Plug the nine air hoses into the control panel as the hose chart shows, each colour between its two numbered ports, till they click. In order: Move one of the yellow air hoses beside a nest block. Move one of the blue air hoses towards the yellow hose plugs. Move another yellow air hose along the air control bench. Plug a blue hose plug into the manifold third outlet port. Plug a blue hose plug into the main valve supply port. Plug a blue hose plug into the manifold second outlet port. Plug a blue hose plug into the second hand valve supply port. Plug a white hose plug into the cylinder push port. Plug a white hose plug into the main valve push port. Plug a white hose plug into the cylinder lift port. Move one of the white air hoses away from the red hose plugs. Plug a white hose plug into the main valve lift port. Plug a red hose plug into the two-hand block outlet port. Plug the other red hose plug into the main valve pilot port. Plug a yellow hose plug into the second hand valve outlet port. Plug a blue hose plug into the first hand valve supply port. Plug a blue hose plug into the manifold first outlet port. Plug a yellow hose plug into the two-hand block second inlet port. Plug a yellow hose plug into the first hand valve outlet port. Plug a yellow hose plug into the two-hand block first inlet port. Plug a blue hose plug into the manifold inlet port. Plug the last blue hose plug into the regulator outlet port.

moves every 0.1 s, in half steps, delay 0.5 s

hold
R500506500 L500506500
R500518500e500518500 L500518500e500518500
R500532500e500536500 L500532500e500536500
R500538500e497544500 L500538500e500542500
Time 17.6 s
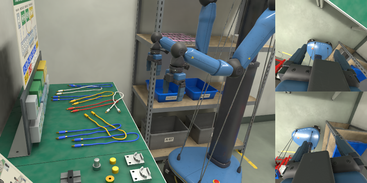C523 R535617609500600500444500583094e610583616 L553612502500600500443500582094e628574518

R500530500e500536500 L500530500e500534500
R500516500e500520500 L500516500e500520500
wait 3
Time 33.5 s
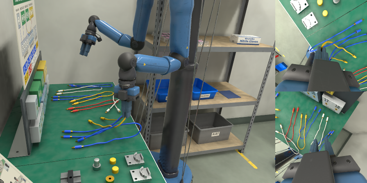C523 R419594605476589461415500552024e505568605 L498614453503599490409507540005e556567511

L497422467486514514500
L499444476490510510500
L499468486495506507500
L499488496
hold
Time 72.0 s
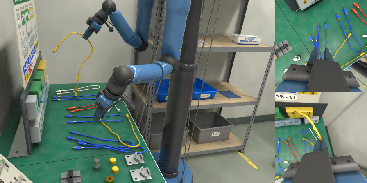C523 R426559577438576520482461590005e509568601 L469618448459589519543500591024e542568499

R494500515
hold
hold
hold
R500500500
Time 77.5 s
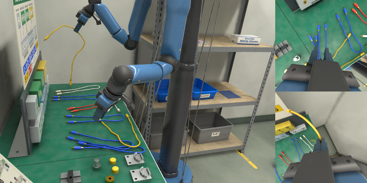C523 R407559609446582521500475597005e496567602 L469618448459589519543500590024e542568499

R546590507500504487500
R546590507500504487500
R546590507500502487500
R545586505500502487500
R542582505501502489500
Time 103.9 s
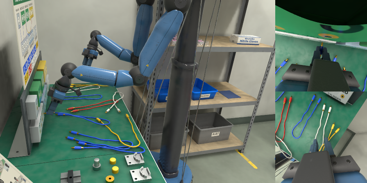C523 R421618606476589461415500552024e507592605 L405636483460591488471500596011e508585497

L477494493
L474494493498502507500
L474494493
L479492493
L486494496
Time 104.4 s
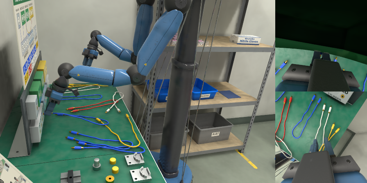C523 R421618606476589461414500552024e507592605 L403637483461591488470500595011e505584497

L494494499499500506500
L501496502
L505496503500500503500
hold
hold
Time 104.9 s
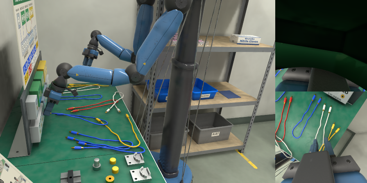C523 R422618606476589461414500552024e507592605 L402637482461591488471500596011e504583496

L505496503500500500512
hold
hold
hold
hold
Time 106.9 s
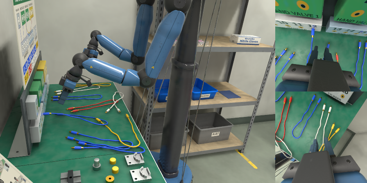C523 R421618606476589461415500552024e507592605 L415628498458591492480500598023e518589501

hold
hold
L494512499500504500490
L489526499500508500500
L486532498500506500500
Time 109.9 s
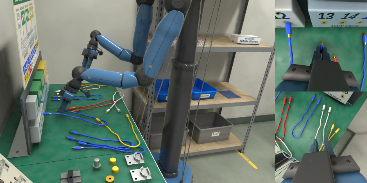C523 R421618606476589461414500552024e507592605 L411643506457590496490500599011e516588502

L458514485
L479504493
hold
L500496500
L500498500
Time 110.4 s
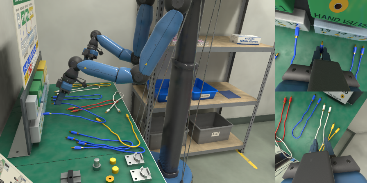C523 R421618606476589461415500552024e507592605 L405635507459591488471500596011e510586504

hold
hold
hold
L497500500
L494498499500498500500
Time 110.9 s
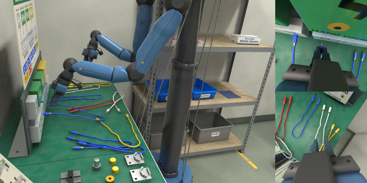C523 R421618606476589461414500552024e507592605 L401636505459590488471499596011e504584504

L493498498
L492500499
L490500497
L489498496
L486498496498500501500
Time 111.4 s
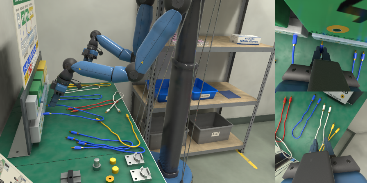C523 R421618606476589461415500552024e507592605 L400637505459590488471499596011e504583504

L482498494
L479498493
L479496493498500504500
L475496491499500506500
L473496491
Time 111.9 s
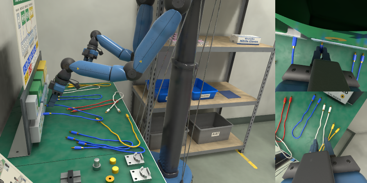C523 R421618606476589461414500552024e507592605 L398637505460591488470500596011e502582504

L474496493
L477496493498500507500
L483496495
L493496498499500506500
L500498500
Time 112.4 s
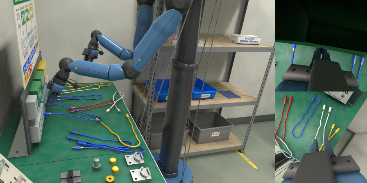C523 R422618606476589461415500552024e507592605 L396637504460591488471500596011e499581504

L504498502500500503500
hold
hold
L503498500500500500512
hold
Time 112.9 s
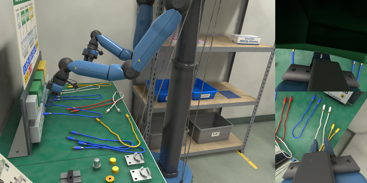C523 R421618606476589461415500552024e507592605 L396637504460591488471500596011e499581504

hold
hold
L504496502
L514480504
L527462509
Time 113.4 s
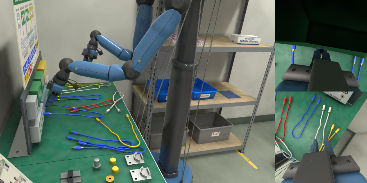C523 R421618606476589461415500552024e507592605 L396637504459590487471500596011e500581504

L551452523
L564452539501498502503
L531478565500498503500
L486506588498498504505
L462526597498496504500
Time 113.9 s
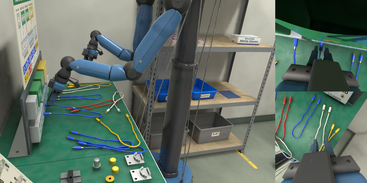C523 R421618606476589461415500552024e507592605 L399633505459590487471500596023e501582504

L459534596498496504503
L459536596499498506500
L462534594499498506500
L469530586499498506500
L473524572499498506500
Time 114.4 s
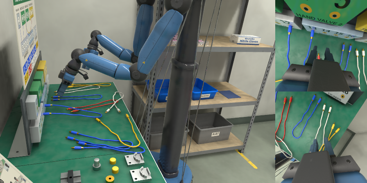C523 R422618606476589461415500552024e507592605 L405628521457589486469500595028e508585508

L484518544
L492510516501500502503
hold
hold
hold
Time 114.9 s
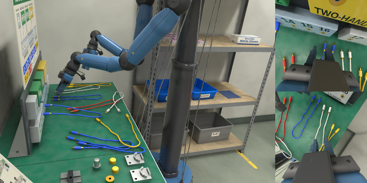C523 R421618606476589461415500552024e507592605 L394637546453587483466500594031e495575521

hold
hold
hold
hold
hold
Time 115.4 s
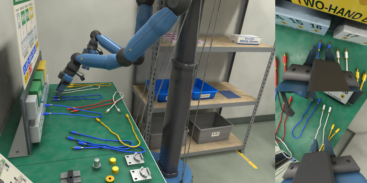C523 R421618605476589461414500552024e507592605 L393639550452586483466499594034e491571525

L498512497500500500489
L494526492
L491534492
L489536493
L489532496
L492524496
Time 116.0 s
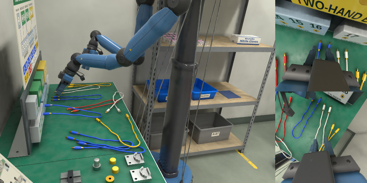C523 R421618606476589461415500552024e507592605 L393639550452586483466499594034e491571525

L496512498
hold
hold
L502498499500500500476
hold
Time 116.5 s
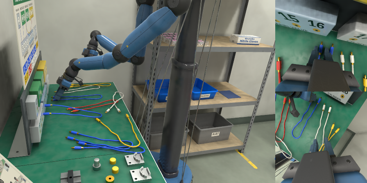C523 R421618606476589461415500552024e507592605 L390648548452586483466500594023e485566527

L500500500
hold
hold
hold
L500496500
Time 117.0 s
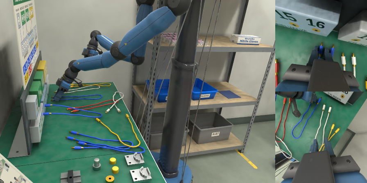C523 R421618606476589461415500552024e507592605 L390650548452586483466500594023e483564527

L502478499
L505458496
L517446486
L529442475
L538440467
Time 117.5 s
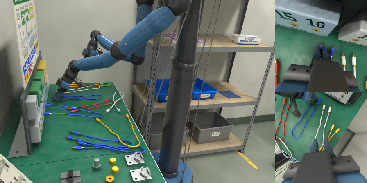C523 R421618606476589461415500552024e507592605 L390650548452586483466500594011e483564528

L549436459500502500500
L560436450
L562436443
L558440438499500498500
L556450430
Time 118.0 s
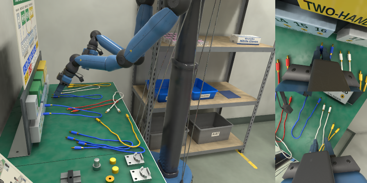C523 R421618606476589461414500552024e507592605 L393638545452586484466499594011e493574522

L552460418
L546474410499502498500
L538486403
L533494400
L528502396498500501500
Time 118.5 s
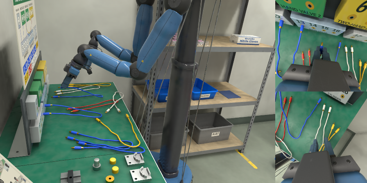C523 R421618606476589461414500552024e507592605 L408621531452586485468499595011e510585512

L519508398498502501500
L509514399
L496526401499502498500
L482540410
L468558431
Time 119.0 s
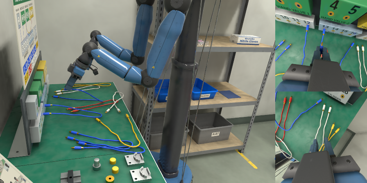C523 R421618606476589461414500552024e507592605 L420614507452587485469499595011e523590503

L461572454498502501500
L460572473
L463556486
L475530494
L486508498
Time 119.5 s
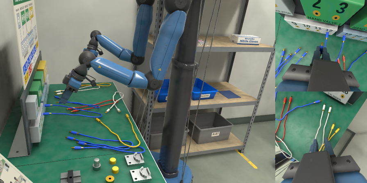C523 R421618606476589461415500552024e507592605 L421620479452587486471499596011e525590498

hold
L498498501
hold
hold
hold
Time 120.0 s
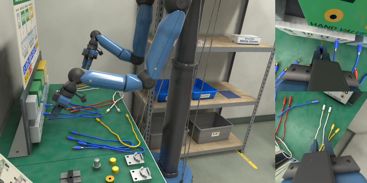C523 R421618606476589461415500552024e507592605 L412636472452587486472500596011e518589495

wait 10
L496500501502498499500
L492500499
L490500497499498498500
L489498496
L488498497500500500500
L488500497
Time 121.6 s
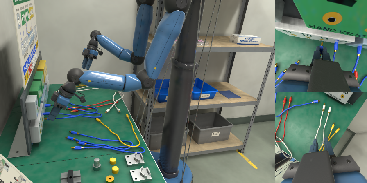C523 R421618606476589461415500552024e507592605 L411636472452586486472500596011e518588495

L486498496
L483498495
L479498493500500503500
L479498493
L477498493499500506500
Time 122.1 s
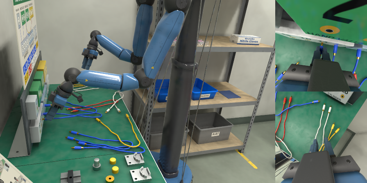C523 R421618606476589461415500552024e507592605 L408636471453587485470500595011e514587494

L474496490498500507500
L475496491
hold
L485496494
L493498498499500506500
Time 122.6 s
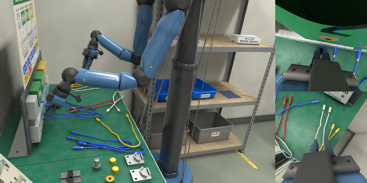C523 R422618606476589461414500552024e507592605 L407636471454588486470500595011e511586494

L500498500500500503500
L504498502
hold
hold
L503498500500500500513
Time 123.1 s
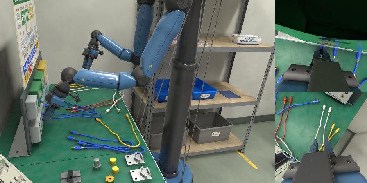C523 R422618606476589461415500552024e507592605 L406636470454587486470500596011e511586494

hold
L504498502
hold
hold
hold
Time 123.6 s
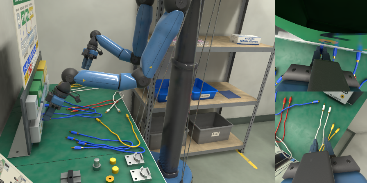C523 R421618606476589461415500552024e506592605 L406636470453587485470500595011e512587494

R500500497 L503498500
R495504491500508500500 L510482503
R489508480500518500500 L523466507
R485510468500526500500 L552456515
R482512461500534500503 L578456515500504500500
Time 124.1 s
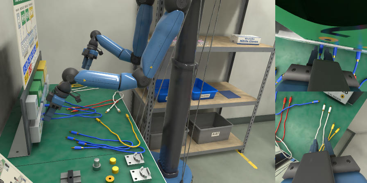C523 R421618606476589461414500552024e507592605 L406636471453587485470500595024e512587494

R481514457500538500500 L586464496500516500500
R479514458501538502500 L586478473500526497500
R478516456500536500500 L583486460500532497500
R477516455500536500503 L581488454500536497500
R476516457500538500500 L581490454500536497500
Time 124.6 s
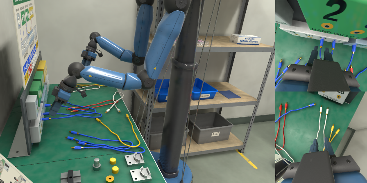C523 R418620600471589465424500564024e509592604 L414629473453587486471500596024e518589495

R478516459500538500500 L581488454500536497500
R479514458500536500500 L582488455499536496500
R479514458499536498500 L581488454499536496500
R479516458499538498500 L579488455500536497500
R478516456500538500503 L576490455499534498500
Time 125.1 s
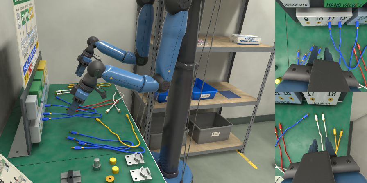C523 R412625588461590479451500587028e512592603 L438623464452587499498500600024e535592497

R478516456500536500500 L563492463499528498500
R478514456499536498500 L546494474500520497500
R479514458499538498500 L524496486500510497500
R479516458500538500504
R476516457500536500500
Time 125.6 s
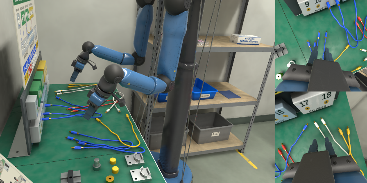C523 R406629577457590494485500599028e508592602 L460619452456588515531500595024e540592497

R478516456499536498500
R479514458499538498500
R479514458499536498500
R482514461497532500500
R485512468500528500503
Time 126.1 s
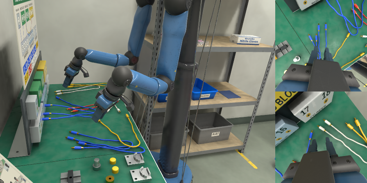C523 R400634564458590510521499598032e497591596 L468618447459589520543499590024e539592495

R491508482500516500500
R497504492
hold
R501500502
hold
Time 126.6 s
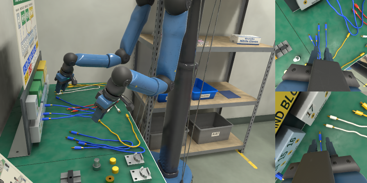C523 R394638553464591522552500585032e484586585 L468618447459589520542499591024e539592495

R500500500500502500500
hold
hold
hold
R498512504500500500489
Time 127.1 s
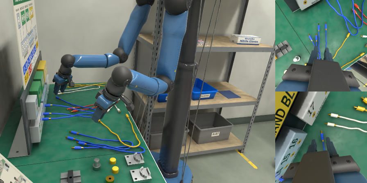C523 R394639552465591524556500583035e480584582 L468618447459589520542499591024e539592495

R496526508
R493534511499502498500
R492536509
R492532506
R495526504
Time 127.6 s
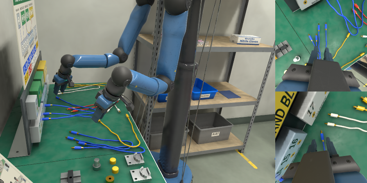C523 R393640552465591524556500583035e480584582 L468618447459589520542499591024e539592495

R498514501
hold
hold
R501498502500500500476
hold
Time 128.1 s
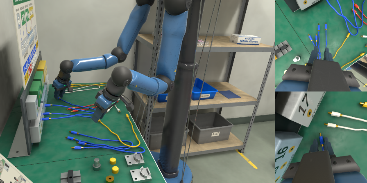C523 R391649554466591524557500582024e478583582 L468618447459589520542499591024e539592495

hold
R500500500
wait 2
R500496500
R500478500
R503458495500496500500
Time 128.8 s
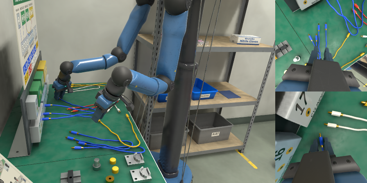C523 R391650554466591524557500582024e478583582 L468618447459589520542499591024e539592495

R513440477500486500500
R522432460500476500500
R530436448501470502500
R534446443500466500500
R532452441500466500500
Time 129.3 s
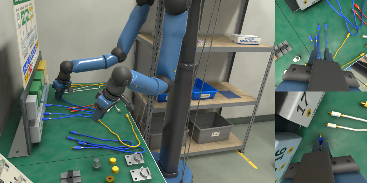C523 R391648554466591524557500582012e478583582 L468618447459589520542499591024e539592495

R531452440500466500500
R533452438500464500500
R534450440500464500500
R534450443500466500500
R532450441500466500500
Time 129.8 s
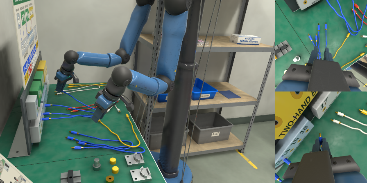C523 R398631543461591515537500593012e484585582 L468618447459589520542499591024e539592495

R531452440502464499500
R525454439502466499500
R507462438499468498500
R483474440499472498500
R457492455500484500500
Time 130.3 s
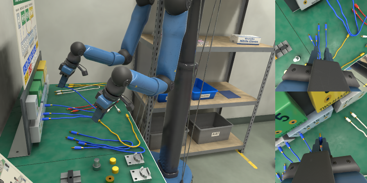C523 R407618526457590502504500600012e487585579 L468618447459589520542499591024e539592495

R440506473
R454508488
R479502496
R494498499498500501500
R498498501
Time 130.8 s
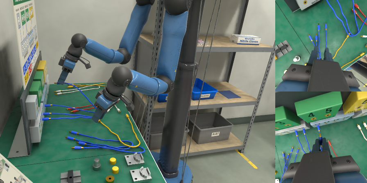C523 R410607509460591489473500596012e483582571 L468618447459589520542499591024e539592495

hold
hold
R497500500
R494500499500500497500
R492498499
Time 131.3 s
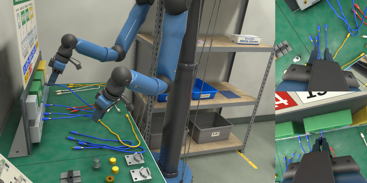C523 R401608505460591488471500596012e478577567 L468618447459589520542499591024e539592495

R490498497
R489498496
R489498496
R488498497
R483498495500500503500
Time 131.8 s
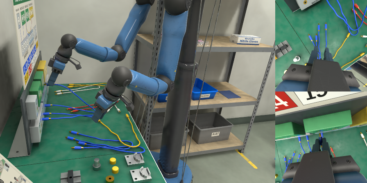C523 R400608505460591488471500596012e477577567 L468618447459589520542499591024e539592495

R479498493498500504500
R479496493
R477496493497500505500
R474496493
R474496493
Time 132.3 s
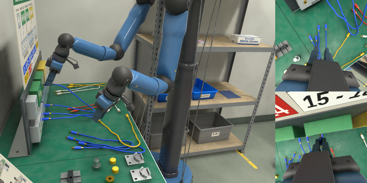C523 R398608505461591488471500596012e475575566 L468618447459589520542499591024e539592495

hold
R485496497
R493496498
R500498500500500503500
R504498502
